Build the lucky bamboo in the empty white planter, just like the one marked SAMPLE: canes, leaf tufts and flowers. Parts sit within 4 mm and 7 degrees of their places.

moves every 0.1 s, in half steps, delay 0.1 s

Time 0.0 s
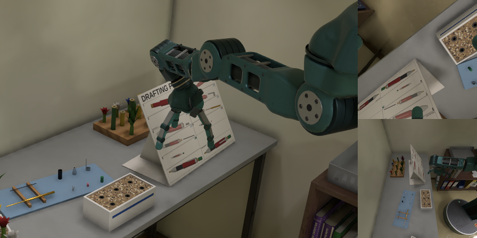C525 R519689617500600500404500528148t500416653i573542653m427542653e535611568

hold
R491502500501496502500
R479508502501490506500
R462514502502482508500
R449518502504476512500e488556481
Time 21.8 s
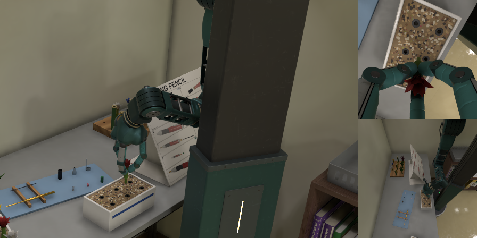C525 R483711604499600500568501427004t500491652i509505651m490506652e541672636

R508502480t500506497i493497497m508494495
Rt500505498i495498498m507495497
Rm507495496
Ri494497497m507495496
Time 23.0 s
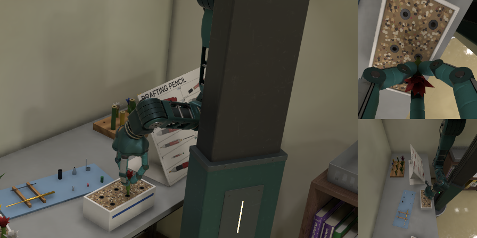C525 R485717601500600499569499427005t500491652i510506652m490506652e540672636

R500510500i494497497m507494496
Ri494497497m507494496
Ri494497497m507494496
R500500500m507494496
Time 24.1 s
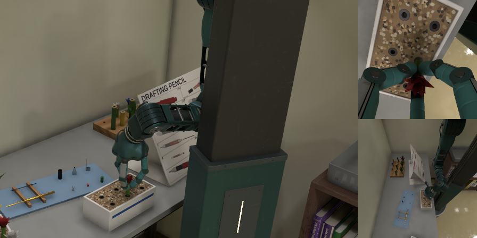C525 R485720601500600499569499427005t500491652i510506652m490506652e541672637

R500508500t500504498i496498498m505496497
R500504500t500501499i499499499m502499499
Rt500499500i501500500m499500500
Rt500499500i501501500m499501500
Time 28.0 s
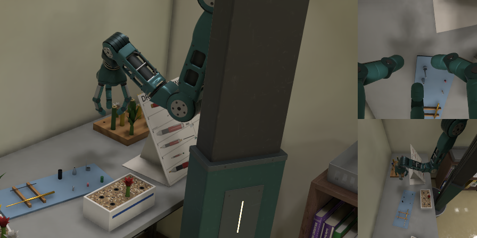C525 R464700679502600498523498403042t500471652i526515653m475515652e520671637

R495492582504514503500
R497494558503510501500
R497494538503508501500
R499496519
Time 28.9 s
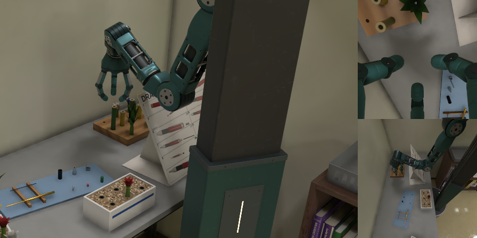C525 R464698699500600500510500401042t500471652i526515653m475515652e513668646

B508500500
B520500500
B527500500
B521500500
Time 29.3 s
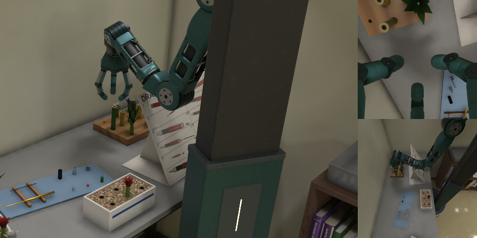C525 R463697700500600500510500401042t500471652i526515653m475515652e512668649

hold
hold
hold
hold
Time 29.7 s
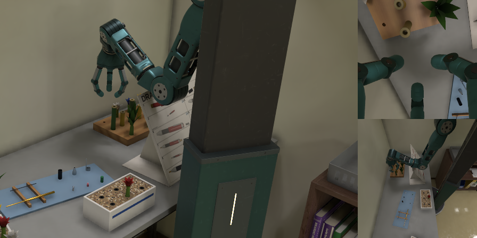C525 R459699709500600499510499401042t500471652i526515653m475515652e509668654

hold
hold
hold
hold
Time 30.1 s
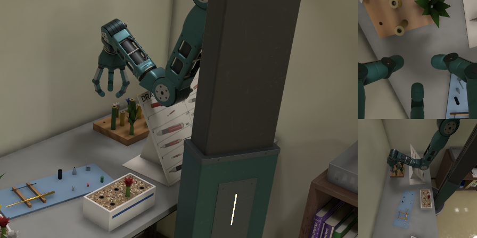C525 R460698707500600500510500401042t500471652i526515653m475515652e510668654

hold
hold
R511498517501502502500
R523496540501506502500
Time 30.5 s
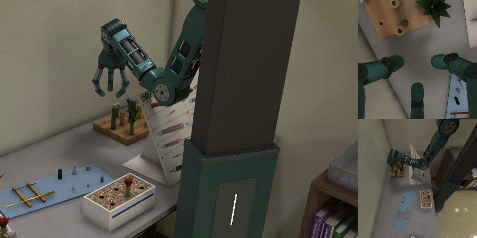C525 R460698707500600500510500401042t500471652i526515653m475515652e510668654

R539492561504510503500
R548490574507512505500
R558490585510514506500
R559490591509516504500
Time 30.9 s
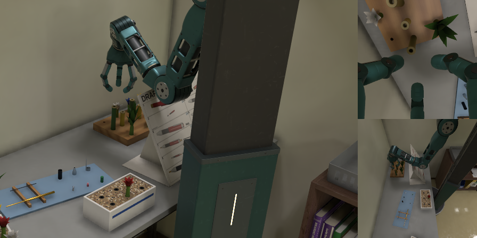C525 R467696718498600502504503400042t500471652i526515653m475515652e511668657

R557494595509518504500
R551498597508518503500
R548506599506520503500
R541512600505524502500
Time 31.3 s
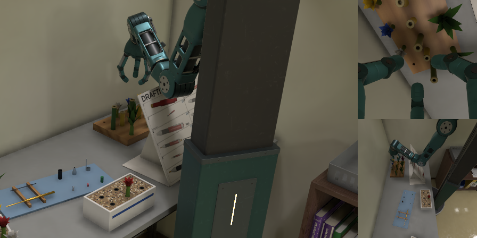C525 R479695738495600509492508401042t500471652i526515653m475515652e513666665

R531522601500526500500
R517532602495526498500
R503542591491524496500
R492546574488522495500
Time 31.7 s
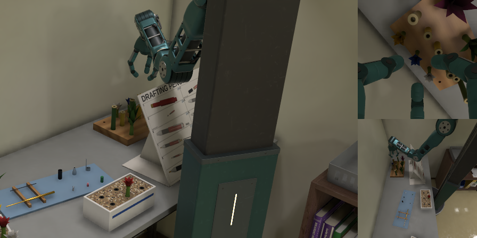C525 R487700759496600508474507404042t500471652i526515653m475515652e511659679

R488540547489514497500
R490530523492508497500
R494518505
hold
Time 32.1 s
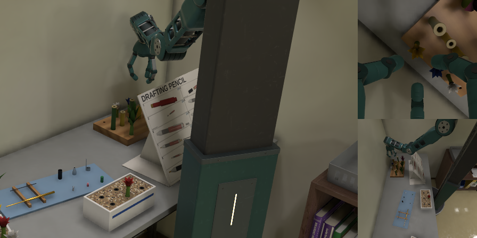C525 R485708770499600500464500407042t500471652i526515653m475515652e506647693

hold
R498500501
hold
hold
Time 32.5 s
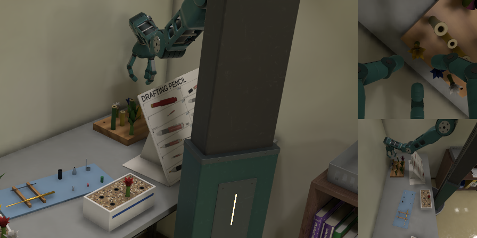C525 R485709770500600500463500407042t500471652i526515653m475515652e506647694

hold
R500508500e498508501
R500524500e498524501
R500540500e500538500
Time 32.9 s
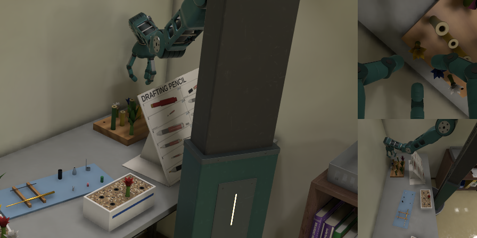C525 R485709770500600500463500407042t500471652i526515653m475515652e506647694

R500544500e500544500
R500538500e500542500
R500522500e500526500
hold
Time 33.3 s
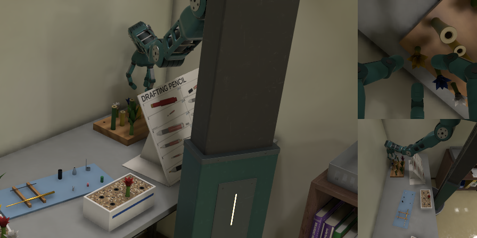C525 R485718770500600500463500407042t500471652i526515653m475515652e506655694

hold
hold
hold
R499520498
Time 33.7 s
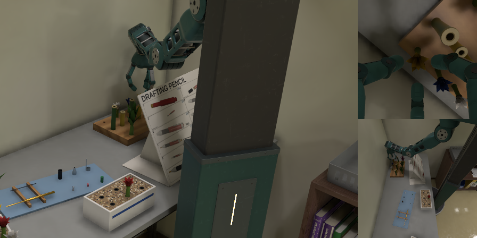C525 R485719770500600500463500407042t500471652i526515653m475515652e506657694

R499538498
R499550498499500498500
R498550501t500503500i497498500m502499500
R499540498t500508500i492496500m507496500
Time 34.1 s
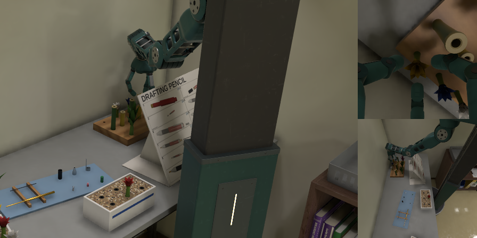C525 R485724770500600500463500407042t500471652i526515653m475515652e505655695

R499526498t500511500i490494500m510494500
R500512500t500503499i496498498m504498499
R500504500t500506498i492495496m508495497
Rt500503500i497499500m503498500
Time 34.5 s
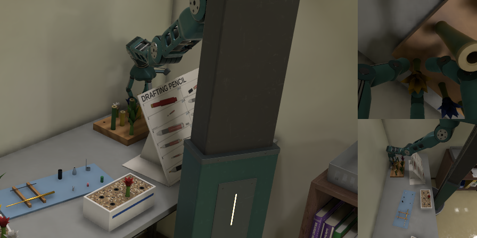C525 R485731770500600500463500407024t500480652i517510652m482510652e504653697

Rt500502500i498499500m502499500
Rt500499501i502501502m498501501
Rt500503501i498499501m503498501
Rm503498501
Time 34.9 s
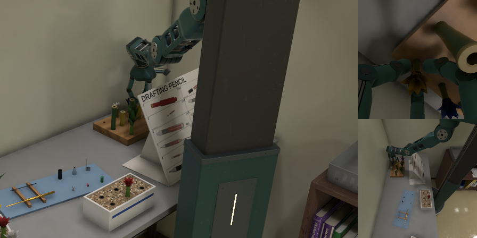C525 R485732770500600500463500407019t500482652i515509652m484509652e504653697

Rt500505500i496498500
Rt500505500i496497500m505497500
Rt500505500i496497500m505497500
Rt500505500i496498500m505497500
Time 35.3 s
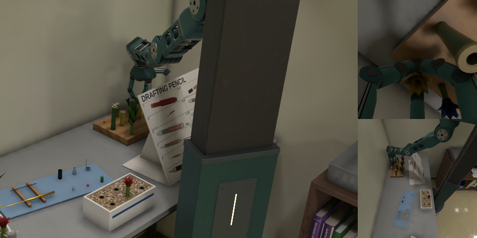C525 R485732770500600500463500407009t500488653i511507653m489507653e504653697

Rt500501499i499499499m502499499
Rt500504497i495497497m506497496
Rt500507496i491495495m510494494
Rt500510495i489493493m512493492
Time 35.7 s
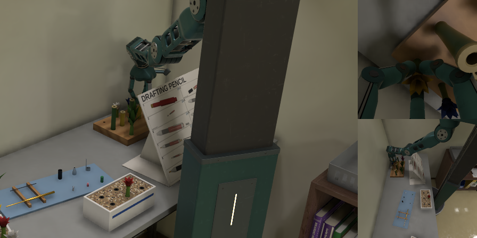C525 R485732770500600500463500407006t500489652i510506652m490506653e504653697

Rt500509496m512493493
Rt500506497i493496496m508495495
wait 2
R500496500
R500484500e502486499
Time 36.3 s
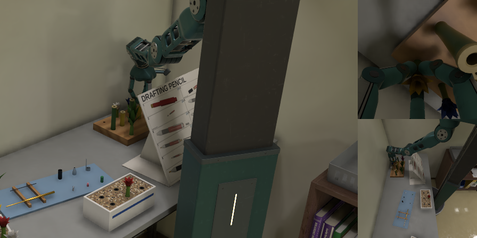C525 R485732770500600500463500407005t500490652i509505652m490506652e504653697

R500466500e502470499
R500450500e503462496
R501450497e503464494
R499454498e503462496
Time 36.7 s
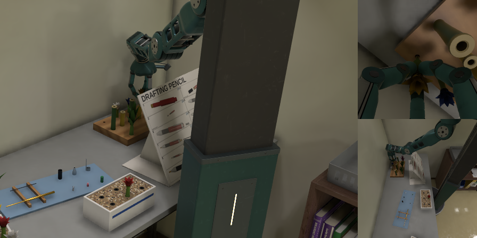C525 R485727770500600500463500407005t500490652i509505652m490506652e504648696

R500458500e500460500
R501462502e501458502
R501462502e501458502
R500468500e499456503
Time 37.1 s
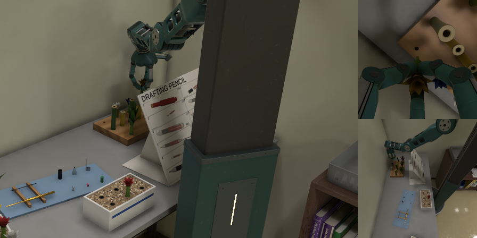C525 R485717770500600500463500407005t500490652i509505652m490506652e505640696

R500482500e498462505
Re499480503
hold
hold
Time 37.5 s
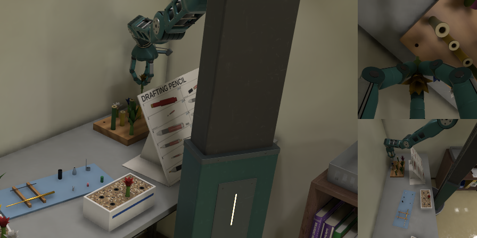C525 R485712770500600500463500407005t500490652i509505652m490506652e504633697

hold
R494488485501494502500
R487476466501488502500
R478470437500480500500
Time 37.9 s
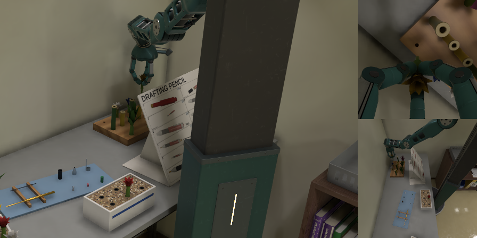C525 R484711769500600500465500406005t500490652i509505652m490506652e505635695

R471466416502472499500t500507497i491495495m509494495
R466470401500466500500t500508496i490494494m510494494
R463472395500464500500m511493494
R462478393498464501500
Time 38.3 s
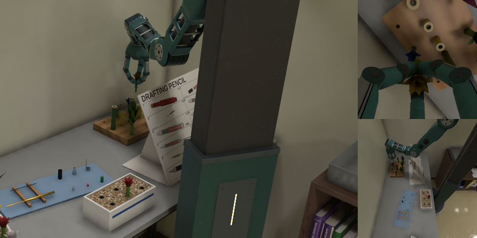C525 R480705756500600502479501402004t500490652i509505652m490505652e508649678

R464482393497462499500
R464484393497462499500
R466488392497462499500
R467492391497462499500
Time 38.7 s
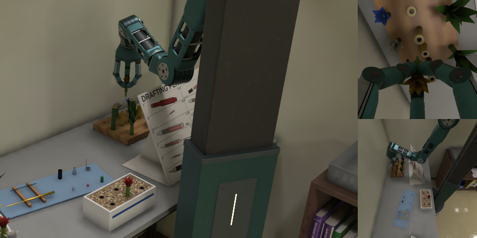C525 R472701734500600501506501400004t500490652i509505652m491505652e512657662

R469496390496462497500
R473500388496462497500
R480502389496462500500
R485506386496460500500
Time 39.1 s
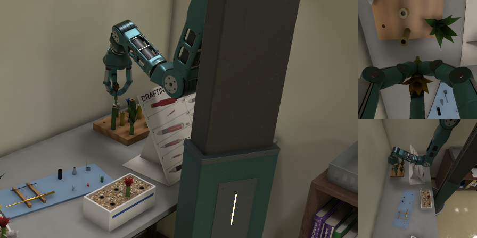C525 R464699708501600500536500407004t500490652i509505652m491505652e517661650

R490510387496462497500
R497514386496462497500
R505516389496462497500
R514518389497462499500
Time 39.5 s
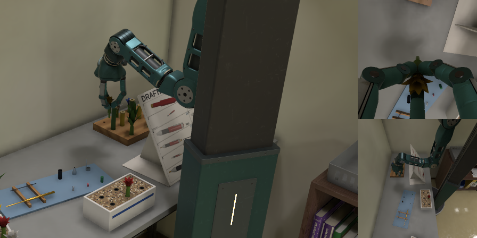C525 R462701684503600499561498421004t500490652i509505652m491505652e526663640

R522518391497462499500
R532518393497464499500
R539518394497464499500
R545518397498466501500
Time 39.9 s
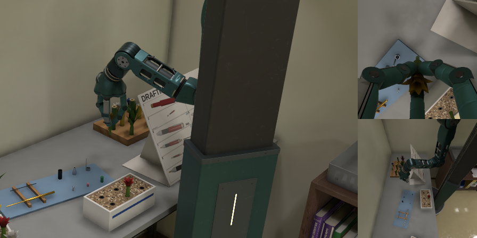C525 R466704661504600499580496440004t500490652i509505652m491505652e540662635

R551516399498466501500
R556514400498468501500
R560514403498468501500
R561512405499468503500
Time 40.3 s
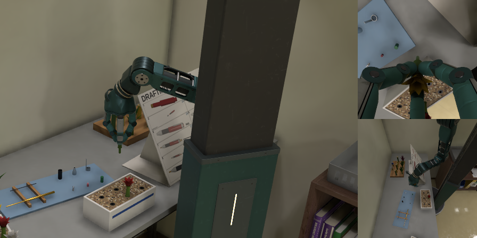C525 R476708639504600501592497462004t500490652i509505652m491505652e555659641

R563510408497470504500
R559508415497472504500
R555506424496476502500
R540506443496482502500
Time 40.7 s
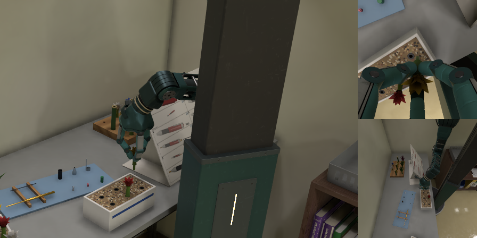C525 R487709622502600501598499481004t500490652i509505652m491505652e556656658

R526508464498488501500
R513506482t500507497i492495496m509494495
Rt500505498i494496497m508495496
R500500500497500499500
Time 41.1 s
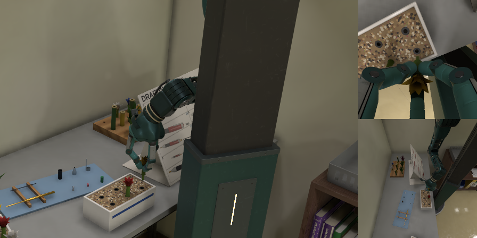C525 R495711611500600501600500494004t500490652i509505652m491505652e549656665

R500500500m508495495
Rt500506497m508495495
hold
R497510499
